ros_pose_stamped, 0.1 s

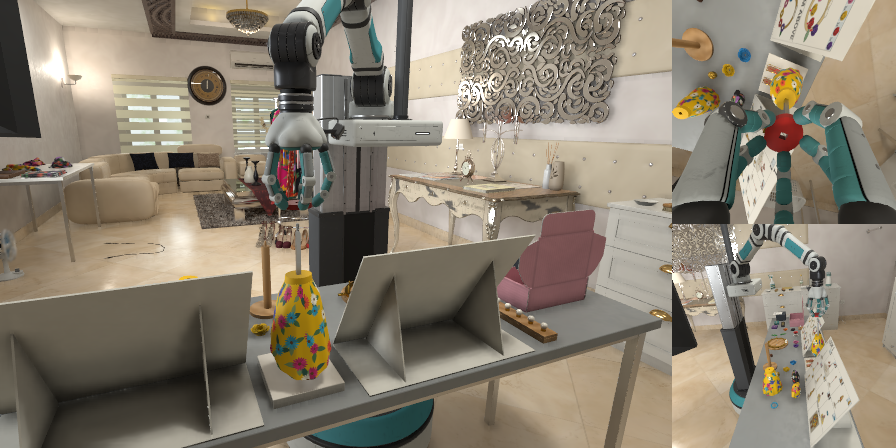R 572 -406 368, 0 0 -100, 83 -56 0, 42, tips 0 -29 146, 30 -10 147, 16 22 147, -18 24 147, -28 -9 147. Base. Camera 1229 -603 493, -90 37 -24, 38 92 1
pose: {position: {x: 0.5723, y: -0.4060, z: 0.3675}, orientation: {x: -0.882, y: -0.472, z: 0.002, w: 0.002}}
gripper: {position: 0.0419}
thumb: {thumb_x: 0.0000, thumb_y: -0.0293, thumb_z: 0.1462}
index: {index_x: 0.0298, index_y: -0.0100, index_z: 0.1466}
middle: {middle_x: 0.0161, middle_y: 0.0221, middle_z: 0.1466}
ring: {ring_x: -0.0179, ring_y: 0.0243, ring_z: 0.1469}
little: {little_x: -0.0283, little_y: -0.0095, little_z: 0.1467}
base: {forward: 0.0000, left: 0.0000, turn_left: 0.000}

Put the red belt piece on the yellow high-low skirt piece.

pose: {position: {x: 0.5777, y: -0.4099, z: 0.3573}, orientation: {x: -0.866, y: -0.501, z: 0.000, w: 0.001}}
gripper: {position: 0.0272}
thumb: {thumb_x: 0.0000, thumb_y: -0.0253, thumb_z: 0.1447}
index: {index_x: 0.0228, index_y: -0.0081, index_z: 0.1437}
middle: {middle_x: 0.0131, middle_y: 0.0180, middle_z: 0.1450}
ring: {ring_x: -0.0145, ring_y: 0.0177, ring_z: 0.1445}
little: {little_x: -0.0222, little_y: -0.0066, little_z: 0.1437}
base: {forward: 0.0000, left: -0.0002, turn_left: 0.000}
